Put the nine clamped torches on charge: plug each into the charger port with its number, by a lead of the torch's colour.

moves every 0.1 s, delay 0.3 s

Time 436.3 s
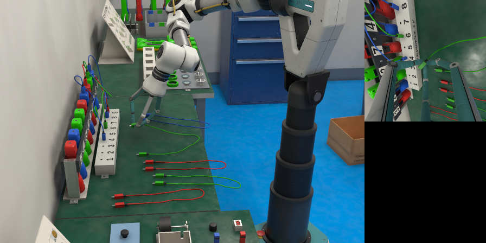C527 R461689621452587502580545461007t500486699i507505698m495505698e503610709

R490498505530467522500i492484494
R489499505532469522500
R488500505534471522500
R487501505536473522500
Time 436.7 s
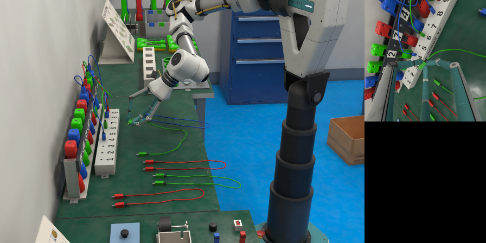C527 R456688623431572502572568510007t500486699i507505697m494505698e503610708

R486501506537475520500
R484501506539476517500e493497489
R483501506541477513500
R481501506543478508500
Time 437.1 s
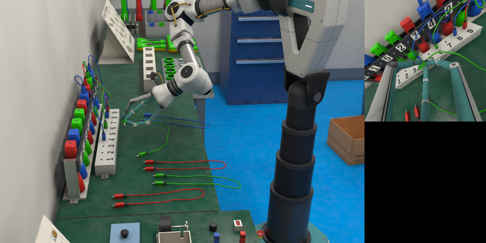C527 R451687625415553503545569556007t500486699i507505697m494505698e502613705

R481501505544478504500e496491498
R479501505545479501500e497490501
R479502506545479499500e496487500
R476504506541481499500
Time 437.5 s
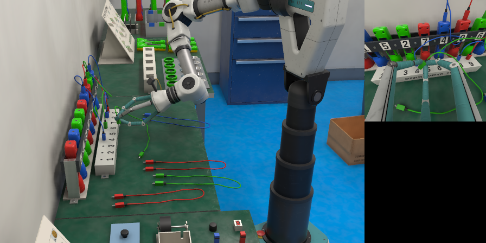C527 R444687627409542502520539590007t500486699i507505697m494505698e499610702

R474505505535484499500
R473507504524489499500
R476508503
R483506501506497500500
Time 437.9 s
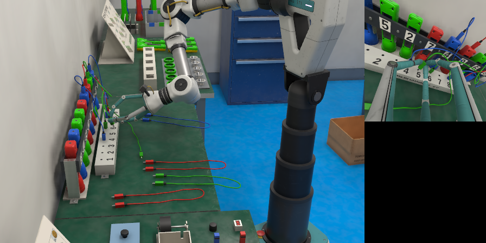C527 R437688629409542502499494600007t500486699i507505697m494505698e498606701

hold
hold
hold
Ri493484495m504485496
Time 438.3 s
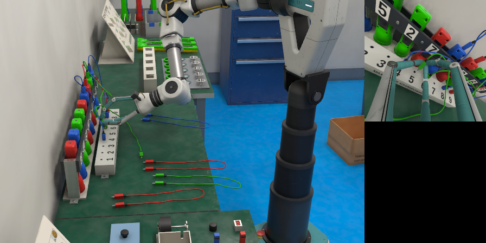C527 R430691630409542502494482598007t500486699i507505697m494505698e497605699

hold
hold
hold
hold
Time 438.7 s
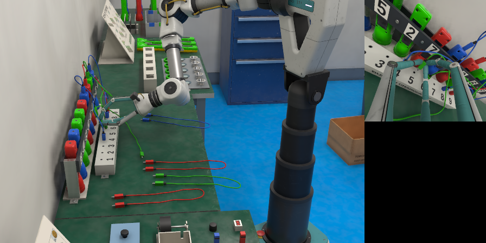C527 R430691630409542502494482598007t500486699i507505698m494505698e496605699

hold
hold
hold
hold
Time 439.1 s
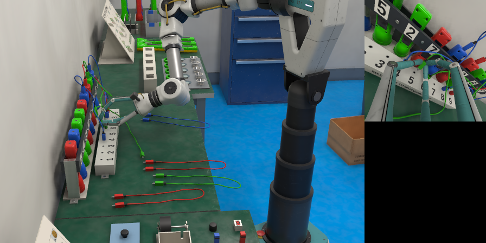C527 R430691630409542502494482598007t500486699i507505698m494505698e496605699

hold
hold
hold
hold
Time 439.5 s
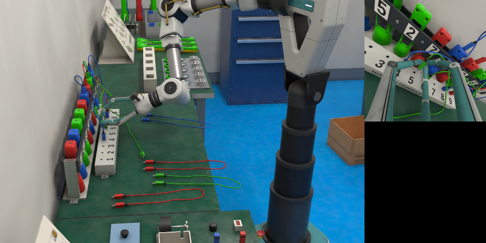C527 R430691630409542502494482598007t500486699i507505698m494505698e496605699

R502506499
R502513499
R501516499
R498514500
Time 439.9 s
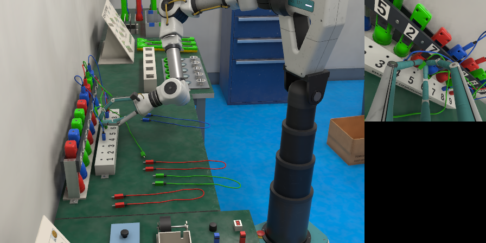C527 R430691630409542502494482598007t500486699i507505698m494505698e496606699

R498511501
R500509501501500499500e503507502
R504506500e504508504
R506504500500500498500t501523491i490484493m505484495e505507506
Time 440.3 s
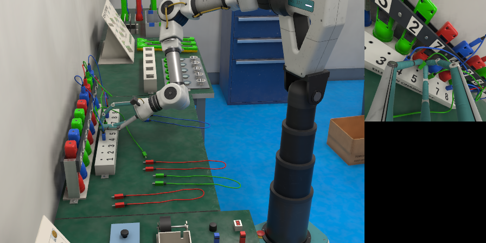C527 R429697630409542502494482598007t500486699i507505698m494505698e496608697

R508503500500500496500t501525490i487481491m507482494e504503507
R509502500500500494500t501527489i484480489m509480492
R509501501500500493500t501529488i482479488m510479491
R510501501500500492500t501529488m509479492
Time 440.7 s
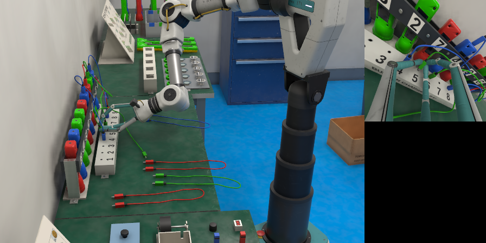C527 R430697630410543502494482598007t500486699i508504698m496505698e497610698

R509501501500500492500t501529488i483480490
R510501501500499492500
Rt501529488i485480490m508478492
hold
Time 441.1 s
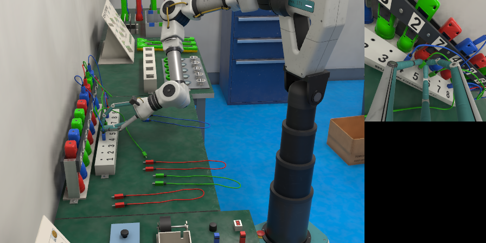C527 R431697630413549502493483598006t500486699i507504697m496504698e498608700

R506503501501500497500
hold
Rt501530487i486479491m507479492
hold
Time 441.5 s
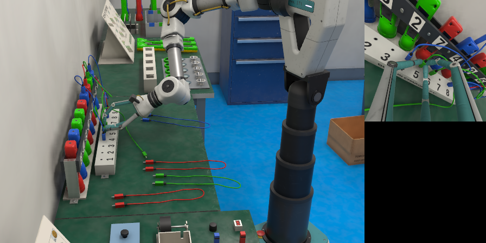C527 R432697630414552501492483598006t500486699i507504696m495504698e498607702

R505504501500500499500t501532486i483478490m511477490
R506505501498500501500t501534484i481477488m513476488
R506506502496500503500t501535484i481476488
R507508502495500504500t501535484
R506509502496500503500
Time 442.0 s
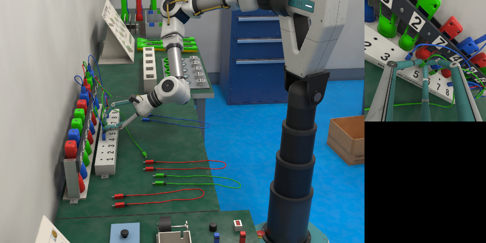C527 R432697630414552502492483598006t500485699i507503696m495503698e498607702

R506509501t501535484i482476489m512475489
R505509501
hold
Rt501535484m510475489
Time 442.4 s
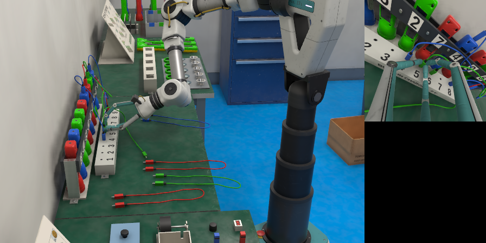C527 R433698630412547500493488599006t500485699i507503696m496504698e499609702

hold
hold
R505508501t501539481i476474485m514472487
R506509501500499499500t501540480i475473484m515471486
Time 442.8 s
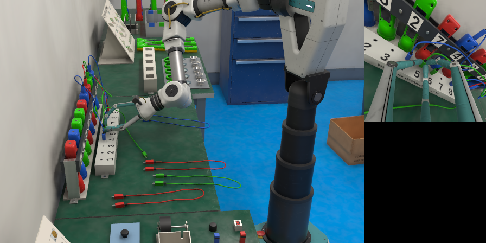C527 R432698630411546499493489599006t500485699i508503697m496503697e499610702

R506511501t501540480
R506512502500500499500t501540480m514471486
R505509501500500499500
R506508501500500498500
hold
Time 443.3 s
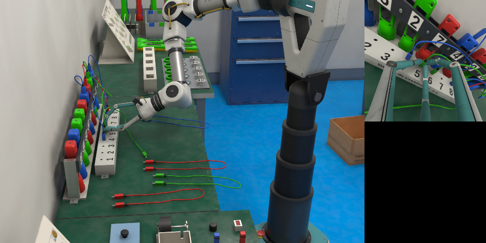C527 R433699630411545499493489599006t500485699i507503697m496503698e499610702

Rt500538484i463480479m534479477
hold
hold
Rt500536484i466475478m531476477
